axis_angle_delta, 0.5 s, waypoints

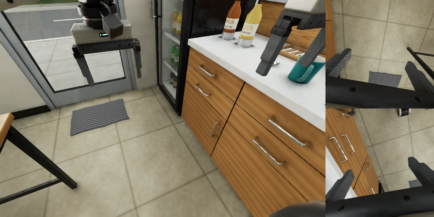R 299 -357 311, 0 0 -100, 0 100 0, 110. L 465 -14 254, 0 0 -100, 0 100 0, 110. Base. Head -19 43. Camera 118 -27 445, 69 -23 -68, -32 -95 0

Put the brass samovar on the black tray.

right position: 0.0 0.0 0.0
left position: 0.0 0.1 0.0; rotation: 0.91 0.38 -0.19 0.1
base: 6.2 0.9 15.7
